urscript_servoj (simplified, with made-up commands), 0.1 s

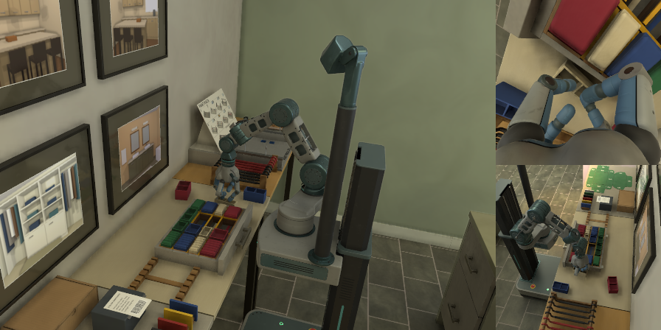R joints 105 -96 30 105 0 45 0, 403 -218 847, 0 0 -100, 99 -15 0, 16, tips 0 -18 157, 21 0 125, 0 17 157, -21 0 124. Torso joints 564. Base. Camera -83 1344 1749, 22 -88 -41, -96 -28 7
servoj([1.8239, -1.6735, 0.5163, 1.8397, -0.0054, 0.7841, 0.0013])
rq_move(229)
set_thumb([0.000, -0.018, 0.157])
set_index([0.021, 0.000, 0.125])
set_middle([0.000, 0.017, 0.157])
set_ring([-0.021, 0.000, 0.124])
set_torso([0.564])
set_base([0.000, 0.000, 0.0000])

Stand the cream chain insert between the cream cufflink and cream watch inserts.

servoj([1.8198, -1.6697, 0.5475, 1.8480, -0.0051, 0.7451, 0.0010])
rq_move(228)
set_index([0.021, 0.000, 0.124])
set_middle([0.000, 0.018, 0.157])
set_base([0.000, 0.000, -0.0002])
